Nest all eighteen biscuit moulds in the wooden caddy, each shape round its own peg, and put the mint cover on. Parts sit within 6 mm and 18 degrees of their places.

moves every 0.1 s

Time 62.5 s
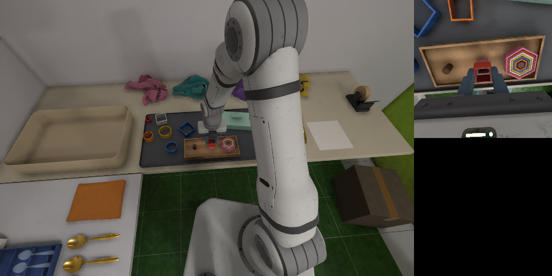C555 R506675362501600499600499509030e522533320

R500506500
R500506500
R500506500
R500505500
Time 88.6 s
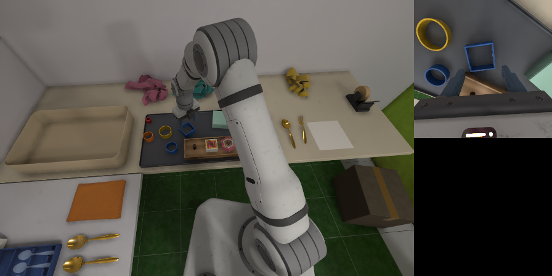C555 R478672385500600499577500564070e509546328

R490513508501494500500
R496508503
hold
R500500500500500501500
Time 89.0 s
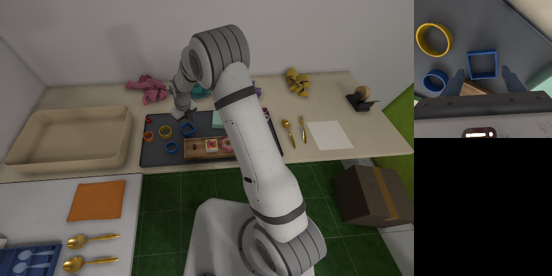C555 R476676388500600500573500568070e506549330

hold
hold
R500504500
R500510500
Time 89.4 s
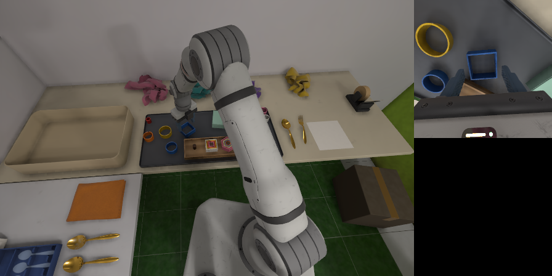C555 R476677388500600500573500568070e507549331

R500516500
R500519500
R500516500
R500512500
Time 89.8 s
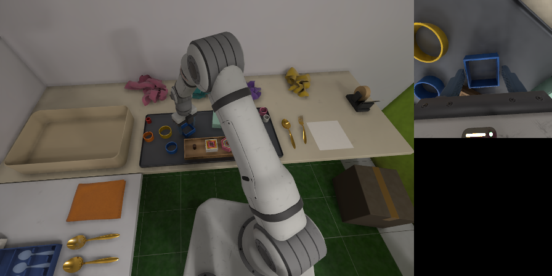C555 R476684387500600500573501568070e505554333

hold
hold
R500500499500500500480
hold
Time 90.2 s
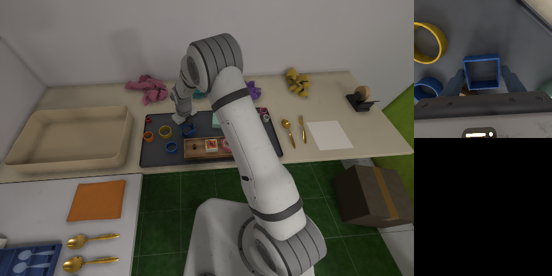C555 R476685387500600500573501568069e505555334

hold
hold
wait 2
R500498500
R501492499
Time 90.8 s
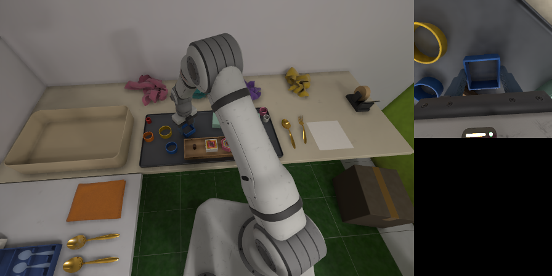C555 R476685387500600500573501568060e505555334

R504484497500502500500
R511476490500507500500
R519472484500512500500
R525475479500515500500
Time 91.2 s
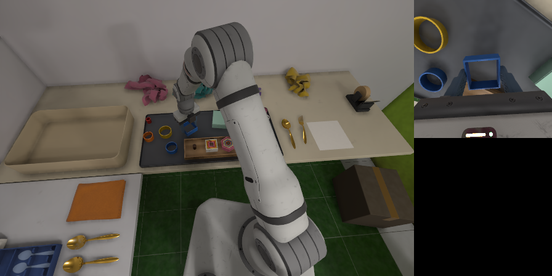C555 R480676384499600500579500561060e509546329

R527482477500517500500
R528489476500518499500
R528492476499518499500
R528495476499518500500
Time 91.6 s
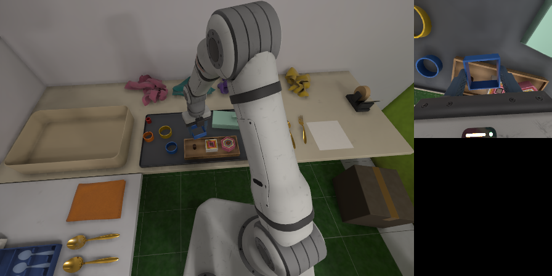C555 R492670374500600500592500539060e516537322

R528497476500517500500
R527500477500516500500
R524502480500515499500
R518505486500512499500
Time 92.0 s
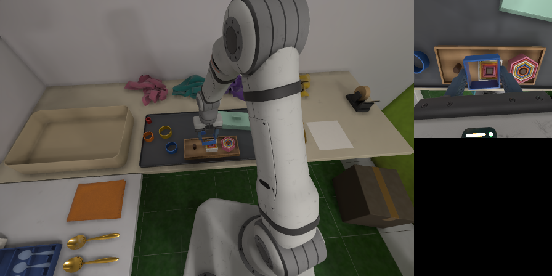C555 R503670365500600500599500516060e521532318

R511506490500507500500
R505504495500503500500
hold
hold
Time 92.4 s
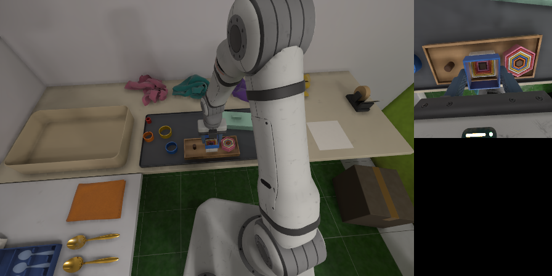C555 R506672362500600500600500509060e522531318

hold
R500500500
R500502500
R500504500
R501505500500501500500
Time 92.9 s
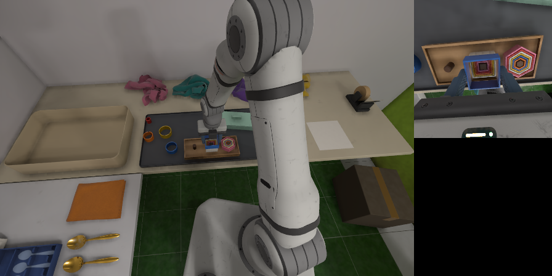C555 R506673362500600500600500509060e522532319

R501505500
R500505500
R500505500
R500506500
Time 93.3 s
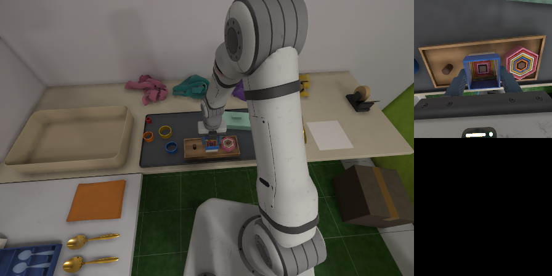C555 R506675362500600500600500508060e522533321

R500506500
R500506500
R500505499
R500505499
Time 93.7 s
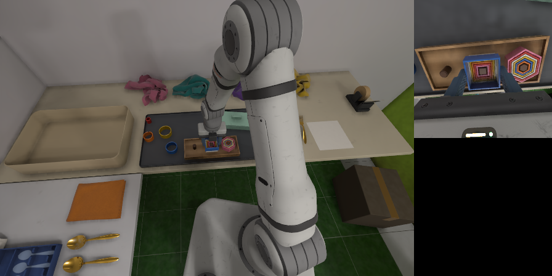C555 R506678362500600500600500508060e521535322

R500506500
R500506500
R500506500
R500505500
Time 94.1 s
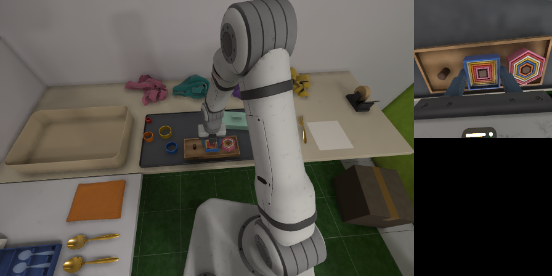C555 R506680362500600500600500508060e520536324

R500505500
R500503500
hold
hold
R500500500500500500510
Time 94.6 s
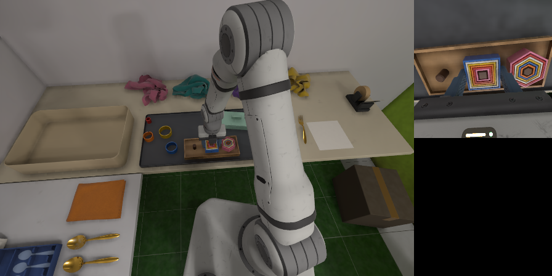C555 R506681362500600500600500508060e520537325

R500498500500500500507
R500491500
R500483500
R498480501
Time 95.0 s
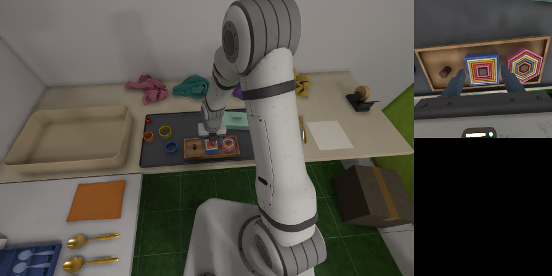C555 R506677362500600500600500508067e521535323

R493482503500500500466
R481485509
R469488516
R459491521
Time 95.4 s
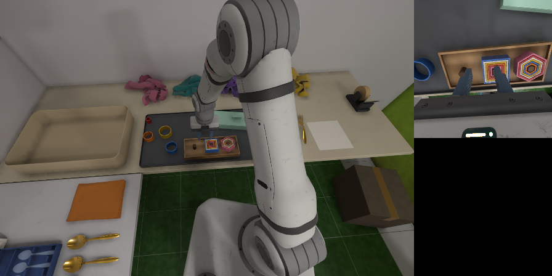C555 R496671367500600500600500508036e519533319

R454493523
R452495523
R452497524
R452498524
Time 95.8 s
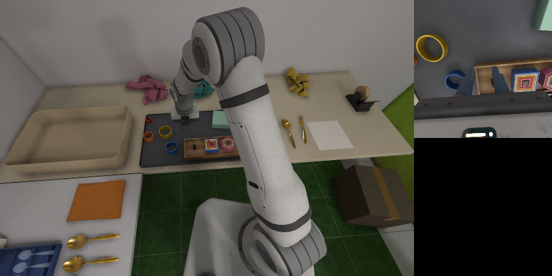C555 R476669377501600500600499508033e509539322

R452499524
R452499524
R452500524
R452502524
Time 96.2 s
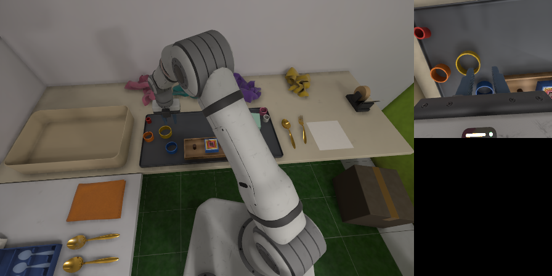C555 R458669386501600500600499508033e499550326

R453503524
R452504524
R453505523
R455508522
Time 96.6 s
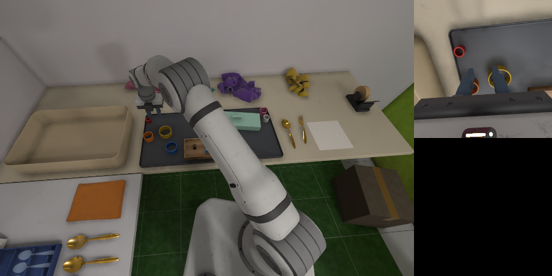C555 R436671397501600500600499508033e489566331

R460510520
R471511515
R483511509
R493506504
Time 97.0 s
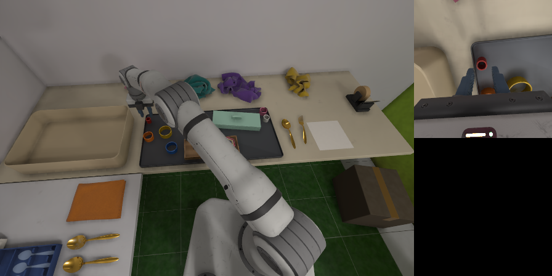C555 R425676402501600500600499508033e482584335

R498502501
hold
hold
hold
hold
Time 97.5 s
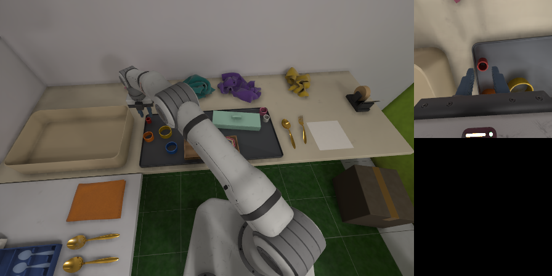C555 R425676402500600500600500508033e482585335

R500505500
R500510500
R499517500
R499519500
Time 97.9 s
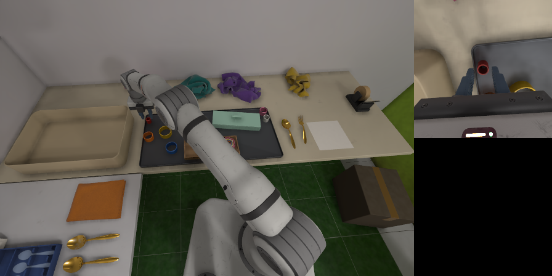C555 R425681402500600500600500508033e481588335

R500517500
R500512500
hold
R500502500
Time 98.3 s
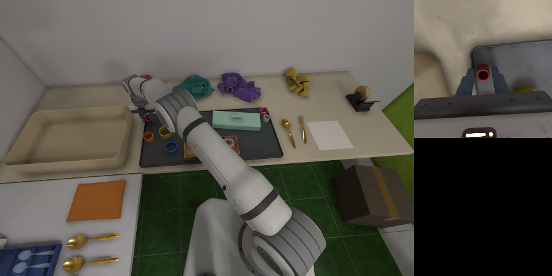C555 R425686402500600500600500508033e481591336

hold
R500500500500499500480
hold
hold
hold
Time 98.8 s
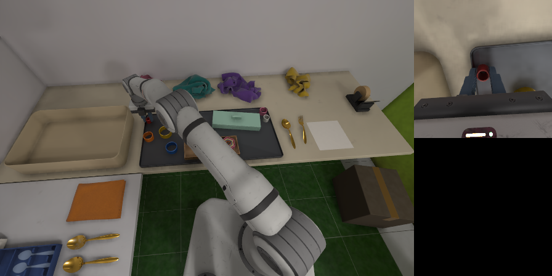C555 R425686402500600500600500509024e481592336

hold
hold
R502494499
R505486497
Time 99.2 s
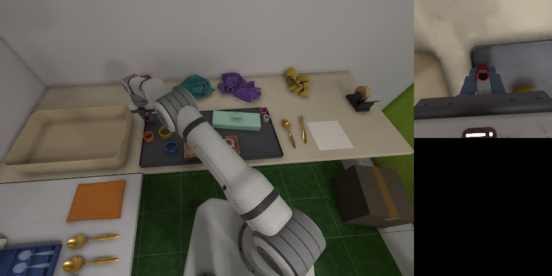C555 R425685402500600500600500509023e481591336

R514479491
R526476482
R537476474
R544480470
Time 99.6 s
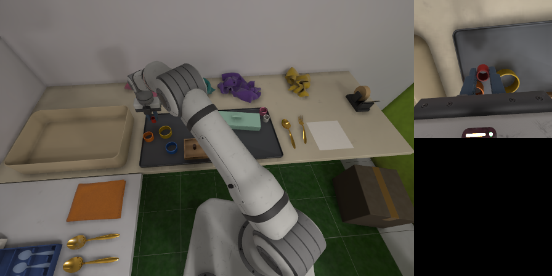C555 R437675394500600501600500509023e486570332

R546486468
R547490468
R547493468
R548495468
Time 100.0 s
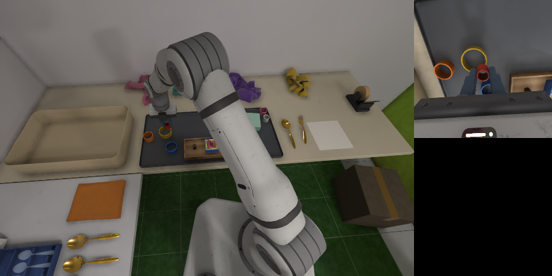C555 R454671382500600501600500509023e497550325

R547497467
R548498467
R546500468
R544502470
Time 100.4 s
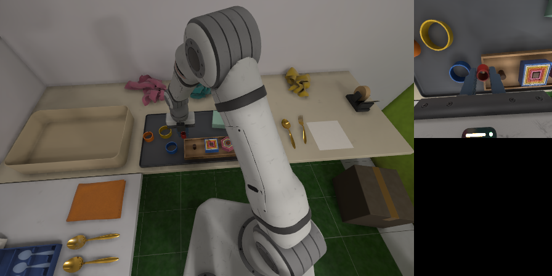C555 R474670369500600500600500509023e507538319

R537504475
R527505482
R515505490
hold
